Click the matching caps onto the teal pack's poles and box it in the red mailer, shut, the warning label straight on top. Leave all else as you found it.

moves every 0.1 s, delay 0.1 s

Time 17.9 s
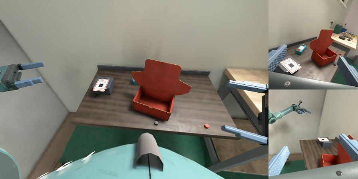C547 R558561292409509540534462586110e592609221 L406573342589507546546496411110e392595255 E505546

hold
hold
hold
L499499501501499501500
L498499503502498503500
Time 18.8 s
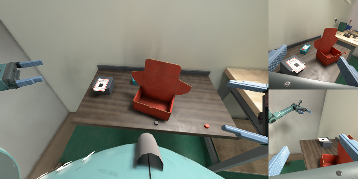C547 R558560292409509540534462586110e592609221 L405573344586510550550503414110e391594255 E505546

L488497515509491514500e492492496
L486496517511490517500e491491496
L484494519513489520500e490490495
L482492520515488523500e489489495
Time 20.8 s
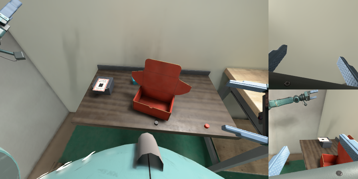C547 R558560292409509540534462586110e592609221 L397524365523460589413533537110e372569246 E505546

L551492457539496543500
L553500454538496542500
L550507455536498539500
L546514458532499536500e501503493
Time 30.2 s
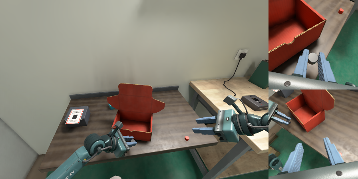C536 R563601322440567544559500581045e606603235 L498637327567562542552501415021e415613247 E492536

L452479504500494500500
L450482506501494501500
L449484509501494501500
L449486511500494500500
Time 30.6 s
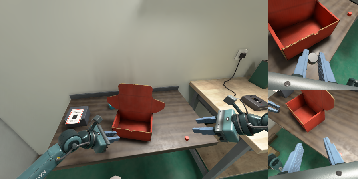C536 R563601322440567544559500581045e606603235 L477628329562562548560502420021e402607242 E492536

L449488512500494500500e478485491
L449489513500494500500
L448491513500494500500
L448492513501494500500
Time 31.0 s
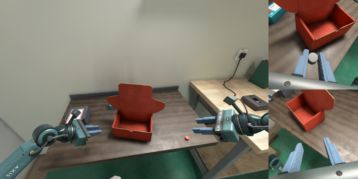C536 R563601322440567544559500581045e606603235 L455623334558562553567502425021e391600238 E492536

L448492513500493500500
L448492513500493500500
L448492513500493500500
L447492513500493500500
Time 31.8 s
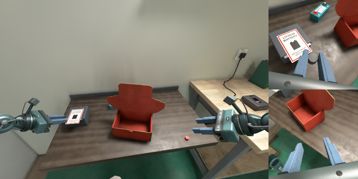C536 R563601322440567544559500581045e606603235 L410617344548561563580501439021e380588234 E492536

L447490512500493500500
L451491511499493500500
L470494507
L490498503
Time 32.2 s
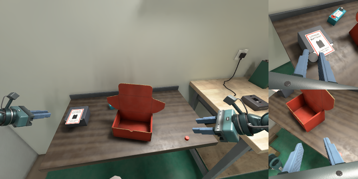C536 R563601322440567544559500581045e606603235 L388613349541562567585500448021e378584238 E492536

hold
hold
hold
hold
B501501497
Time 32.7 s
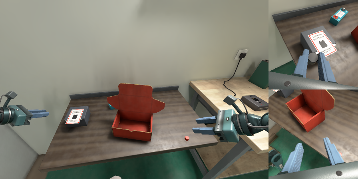C536 R563601322440567544559500581045e606603235 L388612349541562567585500448021e378583239 E492536

B502503489
B505506477
B507510464
B510513452
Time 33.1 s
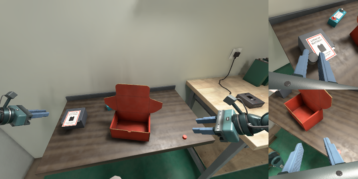C536 R563601322440567544559500581045e606603236 L388612349541562567585500448021e378584237 E492536

B512516442
B514518434
B515520428
B516520424
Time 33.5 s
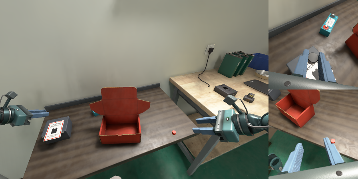C536 R563601322440567544559500581045e607603237 L388612349541562567585500448021e379583235 E492536

B517520423
B517520422
B516520425
B515519430
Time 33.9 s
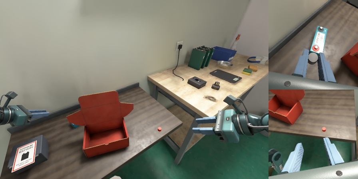C536 R563601322440567544559500581045e607603237 L388613349541562567585500448021e379583234 E492536

B514518435
B512515443
B509512454
B507509465
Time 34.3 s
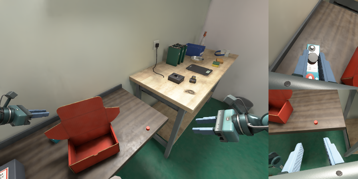C536 R563601322440567544559500581045e607603236 L388613349541562567585500448021e378583236 E492536

B505507477
B502503489
hold
hold
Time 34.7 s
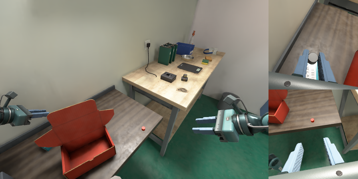C536 R563601322440567544559500581045e606603234 L388613349541562567585500448021e378583238 E492536

hold
hold
R500500500
hold
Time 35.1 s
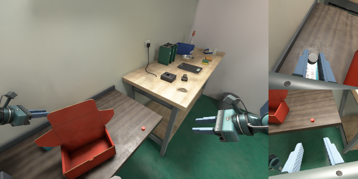C536 R563601322440567544559500581045e606603235 L388612349541562567585500448021e378583238 E492536

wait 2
E505500
E525500
E552500
E570500
E567500
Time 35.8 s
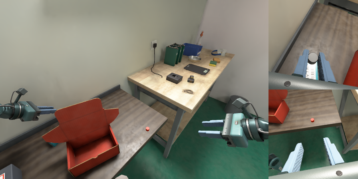C536 R570601316444567549566500576045e606603226 L398612358546562563581500441021e379583249 E496536

hold
hold
hold
hold
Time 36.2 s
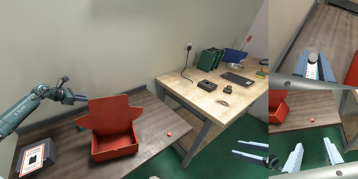C536 R589601298456567560581500559045e603603202 L430612378559562551565500424021e387583275 E509536

hold
hold
hold
L500522499500495500500
L501544498500490500500
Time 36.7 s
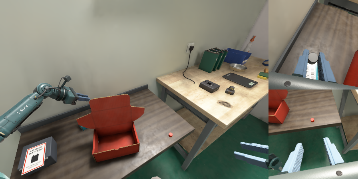C536 R589601298457567560581500558045e603603201 L431613379559562552565500424021e387584276 E510536

L502555497500488499500
L500548498501488500500
L500531498500492500500
hold
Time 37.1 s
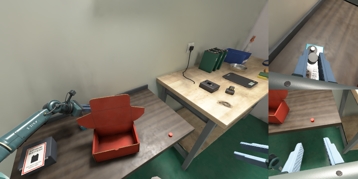C536 R589601298457567560581500558045e603603201 L432634377550561561577500436021e390591271 E510536

L500501500
hold
L501500502
L507502509
L514505517
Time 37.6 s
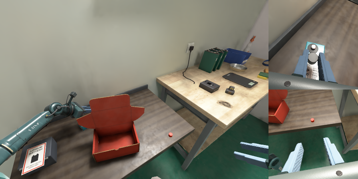C536 R589601298457567560581500558045e603603201 L432635378550562561578500437021e391592271 E510536

L517506520
L515507517
L509507510
L503508504
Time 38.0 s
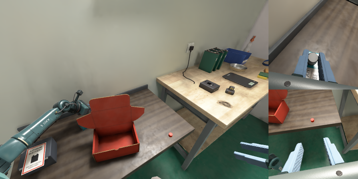C536 R589601298457567560581500558045e603603201 L438638385550562561577499437021e398594278 E510536

L500508501
L500508500
L499509499
L499513499
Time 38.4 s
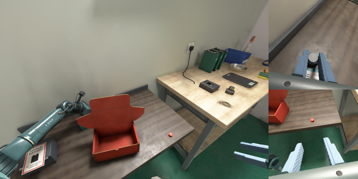C536 R589601298457567560581500558045e603603201 L439640386550561561577500437021e400595279 E510536

L499517498
L499515499
hold
L499512499
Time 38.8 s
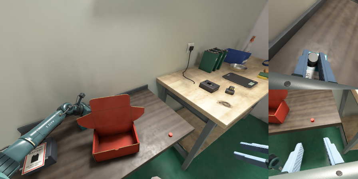C536 R589601298457567560581500558045e603603202 L439643386551560562577500437021e401596279 E510536

hold
hold
L499504499
L500499500
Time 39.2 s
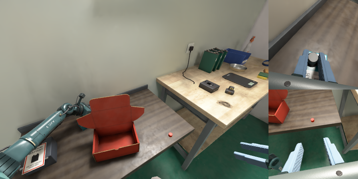C536 R589601298457567560581500558045e603603202 L439643386551560562577500437021e401597279 E510536

L500498500
hold
hold
L500499500
L500500500500500500524
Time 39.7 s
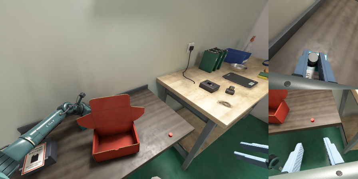C536 R589601298457567560581500558045e603603201 L439643386550562561577500437021e400596279 E510536

hold
hold
L500501500
hold
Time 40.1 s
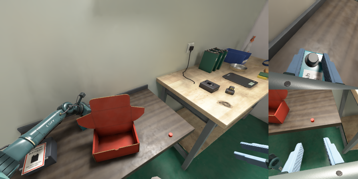C536 R589601298457567560581500558045e603603201 L439643386550562561577500437043e400596279 E510536

hold
hold
hold
L502480502
L504460505499499501500e491489504
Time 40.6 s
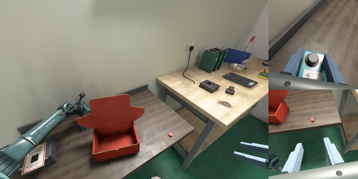C536 R589601298457567560581500558045e603603201 L439642386550562561577499437045e401596279 E510536

L510450509497498502500
L518453511495497502500
L524453510496498502500
L529455507496499502500
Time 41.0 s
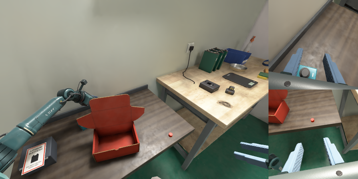C536 R589601298457567560581500558045e603603201 L445622390547566559579499439045e398590284 E510536

L534457503496499502500
L538460500497500502500
L541465496497501501500
L543467493497501500500
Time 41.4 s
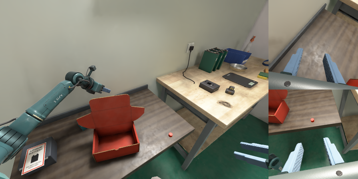C536 R589601298457567560581500558045e603603201 L460604391544570556580498440045e403584293 E510536

L546471490498502500500
L548474488499503500500
L549479486499503500500
L551481484499504500500e529498515
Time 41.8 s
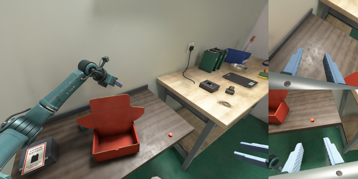C536 R589601298457567560581500558045e603603201 L480591386546571553578497437045e411581301 E510536

L551484483499504500500
L552487482499504500500
L551492480499505500500
L551496478499506500500
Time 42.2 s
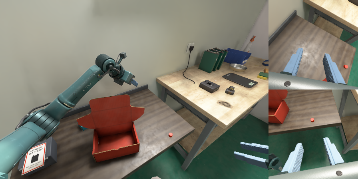C536 R589601298457567560581500558045e603603201 L502585379548572549574496433045e423580307 E510536

L551502476500506500500
L551507475500507500500
L548514475500507499500
L545520475501507499500
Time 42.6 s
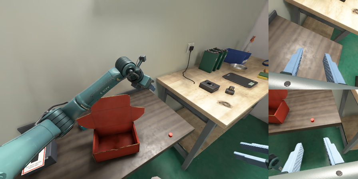C536 R589601298457567560581500558045e603603201 L523587369553573544567496426045e435581310 E510536

L542528475501508499500
L537533475501509499500e518519489
L530540477501509499500
L525545479502509499500
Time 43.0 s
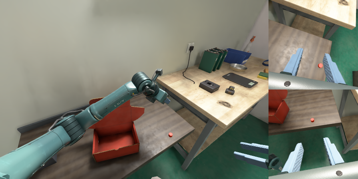C536 R589601298457567560581500558045e603603201 L541599358559571538558496418045e444586307 E510536

L520548480502509499500
L517550481502509499500
L512552484502509499500
L507553487501509499500
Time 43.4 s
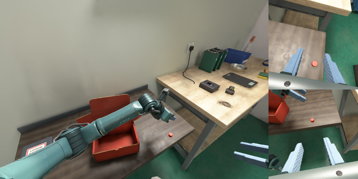C536 R589601298457567560581500558045e603603201 L549620349564570532546498411045e447595300 E510536

L502554488501508499500
L500551490502507500500
L499533494502505500500
hold
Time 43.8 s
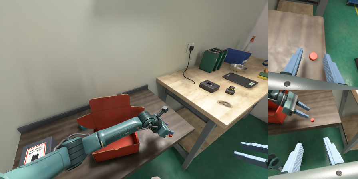C536 R589601298457567560581500558045e603603201 L551642345568569526536500407045e447601295 E510536

L499500500500500500500
hold
L501501501500500500491
L507508502
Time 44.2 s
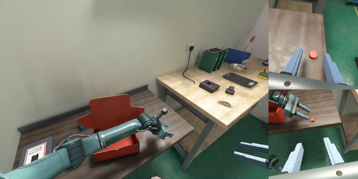C536 R589601298457567560581500558045e603603201 L550642345568568526535500406045e446601294 E510536

L514515502
L514517501
L510515501
L505514501
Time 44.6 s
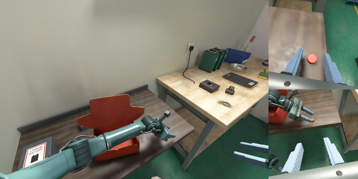C536 R589601298457567560581500558045e603603201 L555648345568568526535500406039e452601294 E510536

L502513500
L500508500
hold
hold
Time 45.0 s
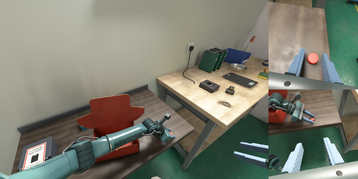C536 R589601298457567560581500558045e603603201 L556653345568568526535500406036e455602293 E510536

L500500500500499500464
hold
L500500499
hold
hold
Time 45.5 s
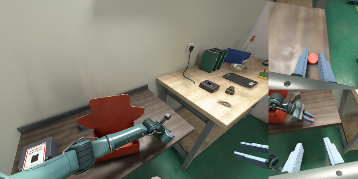C536 R589601298457567560581500558045e603603201 L556652345568568527536500407022e455602293 E510536

hold
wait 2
L498482499499500500500
L495464497
L488454492497499501500
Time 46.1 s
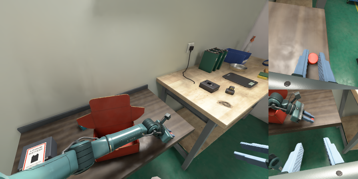C536 R589601298457567560581500558045e603603201 L556650345568568526536500407021e454602293 E510536

L482453487496497501500
L478452485495497501500
L476453485495497501500
L474453487495497501500
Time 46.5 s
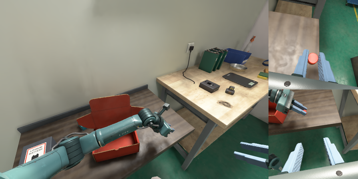C536 R589601298457567560581500558045e603603201 L549630340567570525539496408021e444600295 E510536

L472454489496497501500
L469456493496496501500
L465457496496496501500
L463459499496497501500
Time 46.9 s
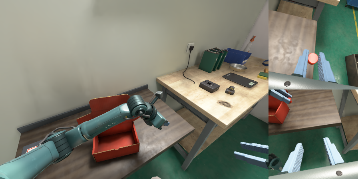C536 R589601298457567560581500558045e603603201 L537610336564572525544491411021e434596298 E510536

L461460501496497501500e478486506
L459463503496496501500
L457465505497496501500
L456467507498496501500
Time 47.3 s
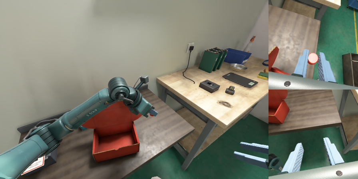C536 R589601298457567560581500558045e603603201 L520593336562575524549487414021e424590301 E510536

L454470509498496501500
L452474511498496501500
L451477512498497501500
L450481513499496501500
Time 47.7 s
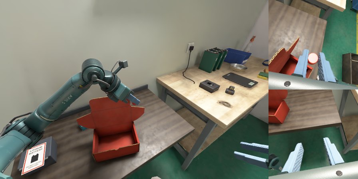C536 R589601298457567560581500558045e603603201 L500581339560576526554485417021e411582300 E510536

L448484514499496501500
L447489515500496501500e472490483
L448493516500496501500
L448500516500496501500
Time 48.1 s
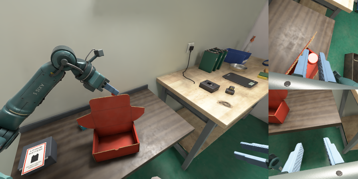C536 R589601298457567560581500558045e603603201 L478574345557577528559485421021e398577294 E510536

L447505516501496501500
L448511516502495501500
L449516515503495501500
L451522513503496501500
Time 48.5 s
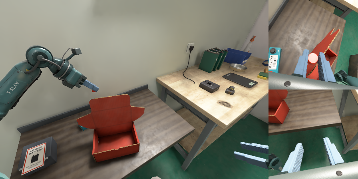C536 R589601298457567560581500558045e603603201 L455576352555577532564486424021e387573284 E510536

L454527512503496501500e484500472
L458532510503496501500e488503473
L460537508504495500500e489504472
L464541506504495500500e492506473
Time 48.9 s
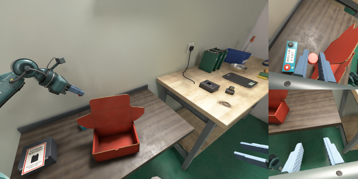C536 R589601298457567560581500558045e603603201 L435587357552576539569490428021e379573271 E510536

L469544503504496500500e496511476
L475547500504497500500e500515477
L480550497504497500500e503519477
L484552495505496500500e506521477
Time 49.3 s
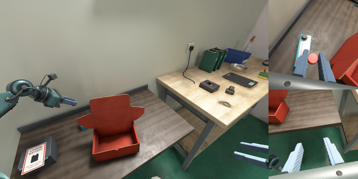C536 R589601298457567560581500558045e603603201 L422606358550573547573494432021e377577261 E510536

L487553493505496500500e509524478
L489552492505497500500
L490549492504497500500
L494531495
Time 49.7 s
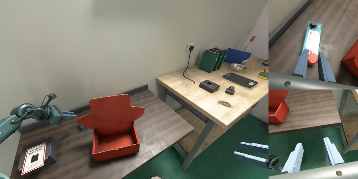C536 R589601298457567560581500558045e603603201 L415628355547569554576499435021e381587251 E510536

hold
L500500500500500500500
hold
hold
